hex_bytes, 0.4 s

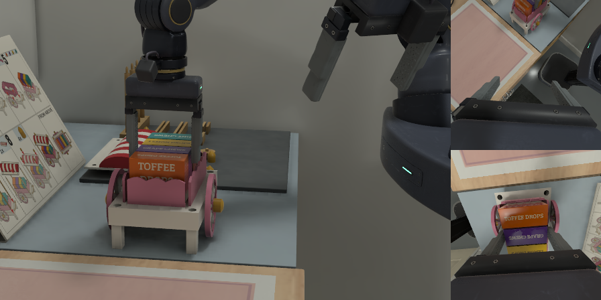R -89 312 1068, 0 100 0, -99 0 12, 87. L 141 130 718, -25 88 40, 85 0 53, 110. Base. Camera 444, 1 28 96, 100 -2 0

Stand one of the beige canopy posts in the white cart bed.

800805794800800800210800800800800800800000800800800
